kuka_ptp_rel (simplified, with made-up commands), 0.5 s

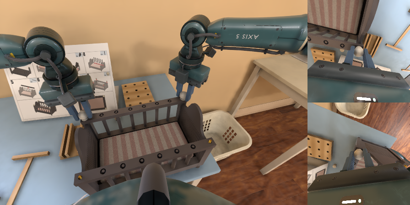R joints 105 28 -104 93 -78 83 -75, 478 -104 181, 0 -1 -100, -67 -74 0, 26. L joints 106 55 -103 120 -82 86 80, 388 213 182, 0 0 -100, -28 96 0, 26. Torso joints 321. Base. Head 0 45. Camera 111 0 511, 71 0 -71, 0 -100 0

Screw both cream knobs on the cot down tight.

R: PTP_REL {A1 2.75, A2 -0.70, A3 -3.93, A4 0.03, A5 2.24, A6 -2.73, A7 56.87}
R: GRIP(18.1)
L: PTP_REL {A1 -1.87, A2 0.36, A3 2.05, A4 0.08, A5 -0.68, A6 0.84, A7 -57.29}
L: GRIP(18.3)
SET_torso({t1 0.8})
